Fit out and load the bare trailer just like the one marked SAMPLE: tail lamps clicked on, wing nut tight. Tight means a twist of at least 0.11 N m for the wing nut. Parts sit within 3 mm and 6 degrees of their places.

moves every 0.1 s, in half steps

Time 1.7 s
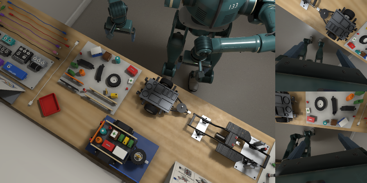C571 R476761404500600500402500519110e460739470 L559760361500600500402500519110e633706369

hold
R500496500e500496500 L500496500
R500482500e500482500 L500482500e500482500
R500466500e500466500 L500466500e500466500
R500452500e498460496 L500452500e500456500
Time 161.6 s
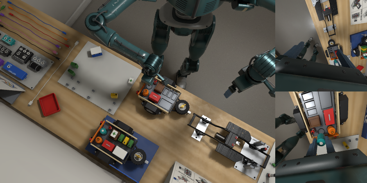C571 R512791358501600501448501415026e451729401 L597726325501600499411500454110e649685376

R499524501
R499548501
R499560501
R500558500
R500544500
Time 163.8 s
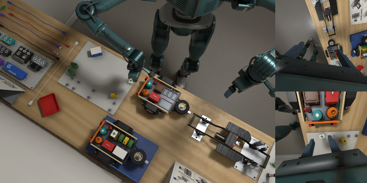C571 R492796368500600500466500406045e440730416 L597726325500600499411500454110e649685376

R441510531500486500500e470490559
R468510515
hold
hold
hold
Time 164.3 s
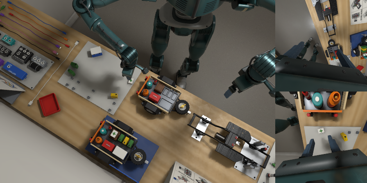C571 R487797371500600500470500405045e436728424 L597726325500600499411500454110e649685377

R500524500
R500550500
R500566500500498500500
R500570500
R499572501
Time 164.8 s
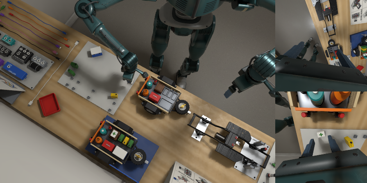C571 R487812371500600500471500404045e437733423 L597726325501600499411500454110e649685376

R500570500
R500560500
R501548501
R500526500
R500510500
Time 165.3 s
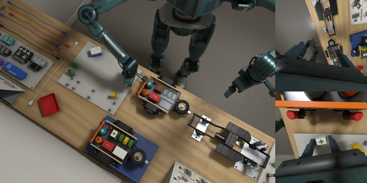C571 R487824371500600500471500404045e440739421 L597726325501600499411500454110e649685376

hold
R500500500500500500460
R500498500500500500460
R500498500500500500460
R500500500500500500464
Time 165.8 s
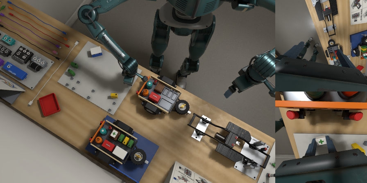C571 R487824371500600500471500404031e440739421 L597726325501600499411500454110e649685376

hold
R500500500
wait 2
R500476500
R501448499500502500500e492474503
R511420494500506500500e493466499
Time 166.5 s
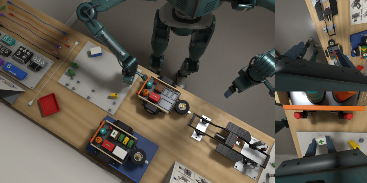C571 R487817370500600500469500405031e439737421 L597726325501600499411500454110e649685376

R525406490503512500500e499468489
R553408480503516500500e513474464
R576422468500516500500
R593448462500516500500
R602470457500518500500
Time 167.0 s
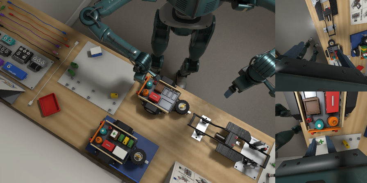C571 R505797363501600501456501410031e444731410 L597726325501600499411500454110e649685377

R604488458500516500500
R600496460500514500500
R579500468500510500500
R555500477
R526500488499502499500e520496483
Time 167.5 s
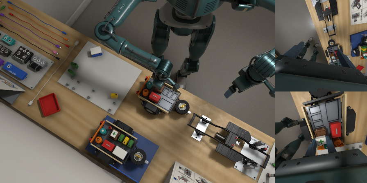C571 R526796355500600501448501414031e461734393 L597726325501600499411500454110e649685377

hold
R500500500
hold
hold
hold
R499520501
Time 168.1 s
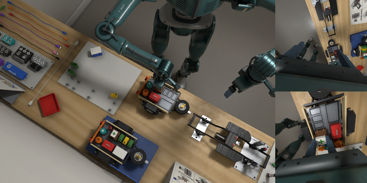C571 R526796355501600501448501415031e462733393 L597726325501600499411500454110e649685377

R499538501
R500538500
R501524499
R500514500
hold
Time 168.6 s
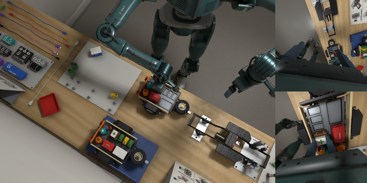C571 R526803355501600501448501415031e462737393 L597726325500600499411500454110e649685377

hold
hold
R500502500500500500514
R500502500500500500509
hold
hold
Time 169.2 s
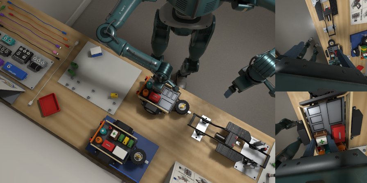C571 R526804355501600501448501415040e462737393 L597726325501600499411500454110e649685377

hold
hold
R497480500
R490462499500498500491
R461460495500494500500
R427474492500488500500
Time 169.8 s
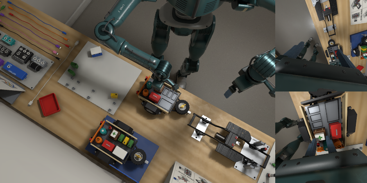C571 R522798355501600500450501414031e459734395 L597726325500600499411500454110e649685377

R397486489500480500500
R382492486500474500500e444482555
R374496485500470500500e447482557
R373500487500470500500e454484555
R372508485500470500500
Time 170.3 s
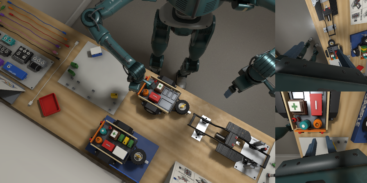C571 R492796351501600500471500404031e445730409 L597726325500600499411500454110e649685376

R374516485500470500500
R387538489500470500500
R404556490499474501500
R439560494499482501500
R471552496
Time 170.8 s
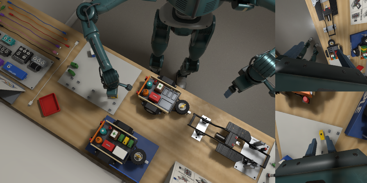C571 R465806348501600500494500400031e440732417 L597726325501600499411500454110e649685376

R493532499
R500512500
hold
hold
R500522500
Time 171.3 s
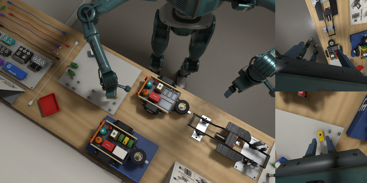C571 R464810348501600500494500400031e441734416 L597726325501600499411500454110e649685376

R500542500501500501500
R500546500e509512490
R500536500e507508493
R500520500
hold
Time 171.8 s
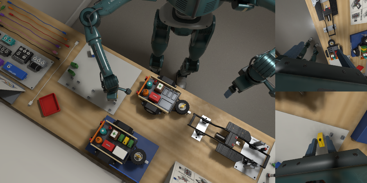C571 R464819348500600501494501400031e443737414 L597726325501600499411500454110e649685376

hold
R499498499500500500469
hold
R500500500
hold
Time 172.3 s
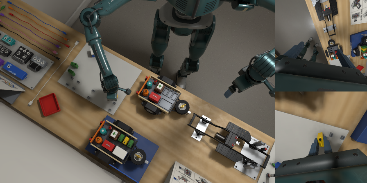C571 R464819348500600500495500400016e443737414 L597726325501600499411500454110e649685376

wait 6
R499502501
hold
hold
hold
R500472500
R503442500500506500500
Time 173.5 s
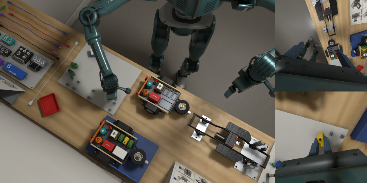C571 R464815348500600500494500400016e442736415 L597726325501600499411500454110e649685377

R513414498500528500500
R524406500500550500500
R542410497500562500500
R559426499500568500500e505474486
R575446500501570501500e514480472
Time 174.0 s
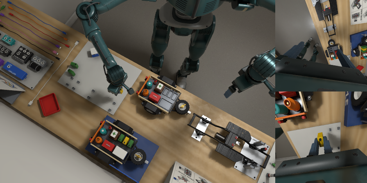C571 R474794348500600500447500415016e441729415 L597726325501600499411500454110e649685376

R584464499501570501500e520488465
R589480499500572500500
R592488498500572500500
R594496500500570500500
R592500499500570500500
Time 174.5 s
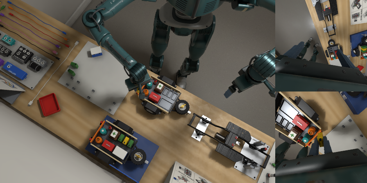C571 R498790348500600501407500464016e448728405 L597726325501600499411500454110e649685376

R593500497499570499500
R595500498499572499500e544502456
R594500500499572499500
R595502498500572500500
R598504498500570500500
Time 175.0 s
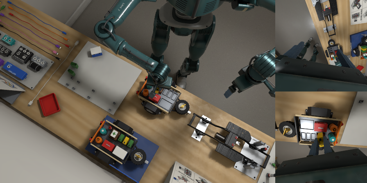C571 R524790348501600501404500527016e461730392 L597726325501600499411500454110e649685377

R595506498499562499500
R581512499499542499500
R559516499499522499500
R533512499
hold
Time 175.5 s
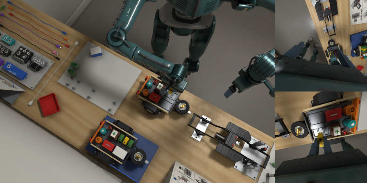C571 R540793347501600500414501552016e474734385 L597726325501600499411500454110e649685377

R500500500500500500500
hold
R500504500
R500522500
R499544499501500501500e504514501
R499554499e507518501
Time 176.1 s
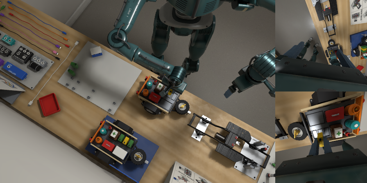C571 R539799347501600501414500552016e475736385 L597726325501600499411500454110e649685376

R500554500
R500542500
R500526500
R500512500
hold
hold
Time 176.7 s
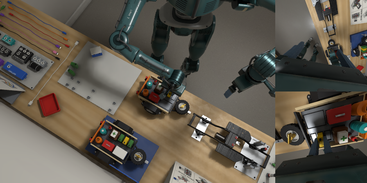C571 R539806347501600501414500552016e476740386 L597726325501600499411500454110e649685376

R500502500500500500514
R500502500500500500509
hold
hold
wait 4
R500498500
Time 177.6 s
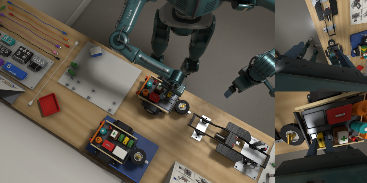C571 R539807347501600501414500552025e476740386 L597726325501600499411500454110e649685376

hold
hold
hold
R500478500
R494456500
R475450504
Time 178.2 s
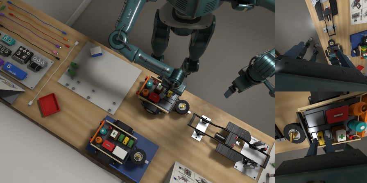C571 R539802347501600501414500552025e475738386 L597726325501600499411500454110e649685376

R450462514500500500524
R415474524
R387486531e409480558
R375494533501502499500e404478573
R375498533
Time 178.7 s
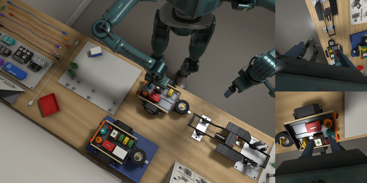C571 R516795353501600500415501552049e455733398 L597726325500600499411500454110e649685376

R375500533501502501500
R375500533501502501500
R375500533
R375500533500502500500
R375502533
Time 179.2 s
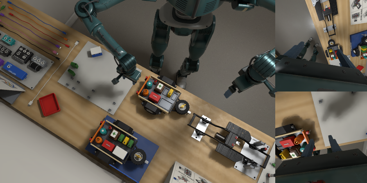C571 R482795362501600500416501554049e437730422 L597726325500600499411500454110e649685376

R375500533500502500500
R372500534
R373500532500502500500
R373502532
R375500533501502501500
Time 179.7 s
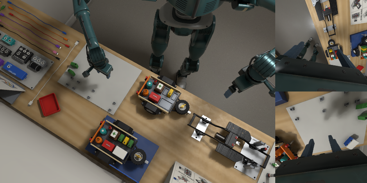C571 R448795371501600500416501555049e431726443 L597726325500600499411500454110e649685376

R375500533
R373502532499502501500
R375510533499502501500
R376520532
R390542528500502500500
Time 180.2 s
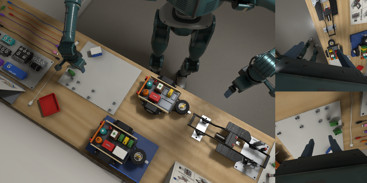C571 R415797380501600499417501556049e430725451 L597726325500600499411500454110e649685376

R411564523e500508479
R444568515
R475556504
R495534503
hold
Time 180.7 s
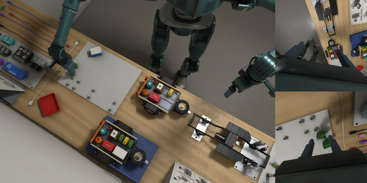C571 R401811383501600500418501557049e430727446 L597726325501600499411500454110e649685377

hold
R501500499
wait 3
R501502499
hold
hold
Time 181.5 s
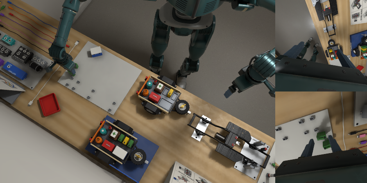C571 R402812383501600499418501557049e430728446 L597726325501600499411500454110e649685376

hold
R499516501
R499532501
R500538500
R500530500
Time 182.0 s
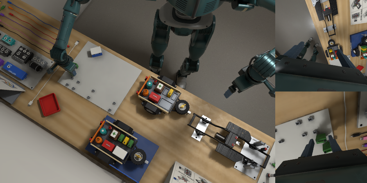C571 R401818383501600500418501557049e431729444 L597726325501600499411500454110e649685376

R500516500
hold
hold
R500498500500500500460
R500498500500500500460
R500500500500500500460
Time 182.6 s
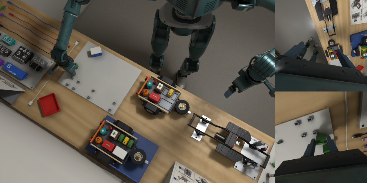C571 R402819383501600499418501557035e431730443 L597726325501600499411500454110e649685376

R500500500500500500462
hold
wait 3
R500474500
R500444500
R507412498500498500500
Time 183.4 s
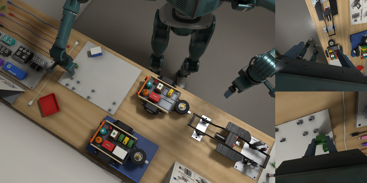C571 R401813383501600499418501557034e431728445 L597726325501600499411500454110e649685376

R519396493500494500500
R547400486500484500500
R578418478500474500500
R603446471500464500500
R616470469501458499500
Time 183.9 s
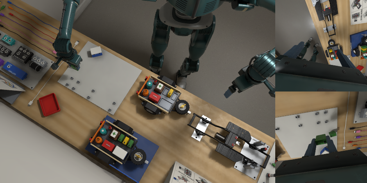C571 R417791379500600499409500541034e430723452 L597726325501600499411500454110e649685376

R621488468501456499500
R621496466501458499500
R621502466501458499500e503504454
R621502468501458499500e507504447
R623500467499458499500e510508440
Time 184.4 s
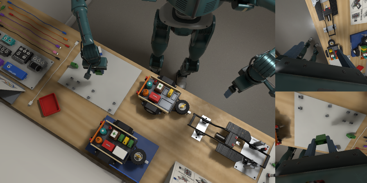C571 R449789370500600500400500503034e431724442 L597726325501600499411500454110e649685376

R621500468500458500500e514508433
R620500467500458500500
R620500467501458499500
R620500467500458497500
R621500466499458499500
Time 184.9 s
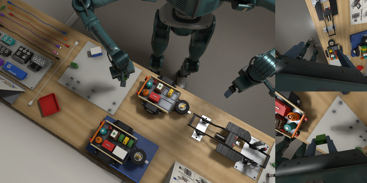C571 R481789361501600500407501464034e437728422 L597726325501600499411500454110e649685377

R620500467500458500500
R620500467500458500500e562506408
R620500467500458500500e570504412
R618498466499458499500e576502417
R621500466500458497500e586506421
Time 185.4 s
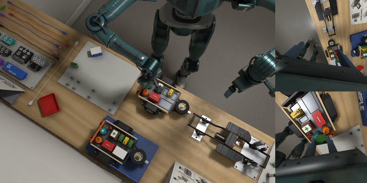C571 R513789353500600501427501432034e454730398 L597726325501600499411500454110e649685376

R620500467500460500500e589504429
R617504467500466500500e598504434
R610508469499476499500
R585512476499486499500
R554514484
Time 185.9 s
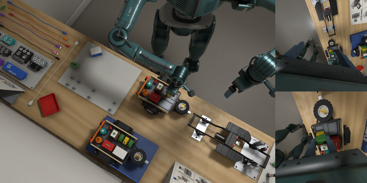C571 R542791345501600501448502415034e478731383 L597726325501600499411500454110e649685377

R525510493
hold
R500502500
hold
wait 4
R499500501
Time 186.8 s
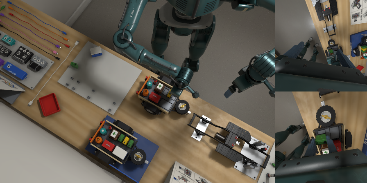C571 R545792344501600501448501415034e481732382 L597726325501600499411500454110e649685377

hold
hold
hold
R499522499
R499544499
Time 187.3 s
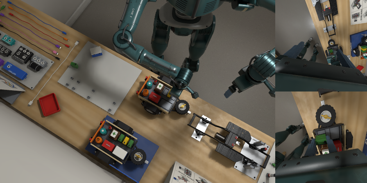C571 R545796344501600501448501415034e481733382 L597726325500600499411500454110e649685376

R500556500499498499500
R500552500
R500542500
R500526500
R500512500
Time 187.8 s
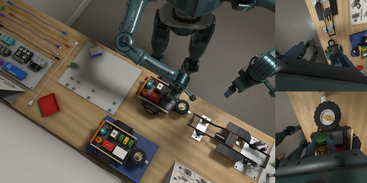C571 R545806344501600500449501414034e482739383 L597726325501600499411500454110e649685377

hold
hold
R500502500500500500514
R500502500501500501507
R500500500
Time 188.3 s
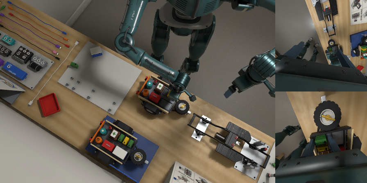C571 R545806344501600501449501414041e482740383 L597726325501600499411500454110e649685376

hold
hold
hold
R500478500
R495456503e489472498
R474454517
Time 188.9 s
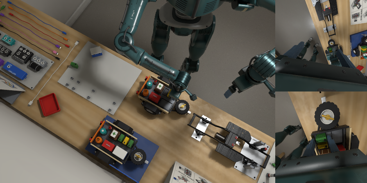C571 R545802344501600501449501414041e481737383 L597726325500600499411500454110e649685376

R447466536500496500514
R418480553501488499500
R399488566501482499500
R390496573500478500500
R389500575501476501500e400484583
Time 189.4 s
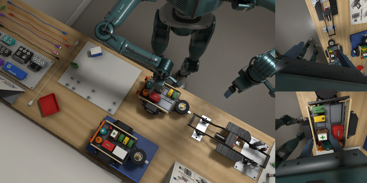C571 R523796358501600500459501409055e458733395 L597726325500600499411500454110e649685376

R389502575501474501500e408480592
R390500573501474501500
R388500575501474501500
R388500575503474500500
R390502573503474500500
